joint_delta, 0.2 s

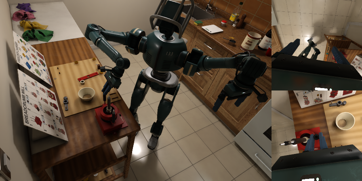R joints 116 35 -107 112 -101 91 109, 488 -173 220, 42 -30 -86, -56 -83 1, 17. L joints 150 49 -130 65 -62 114 -125, 438 432 433, 0 1 -100, 72 -69 0, 110. Torso joints 407. Base. Camera 1095 266 989, -66 -27 -71, -47 88 10

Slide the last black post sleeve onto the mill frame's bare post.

R473499485507474485517483 L500501500501500500501500
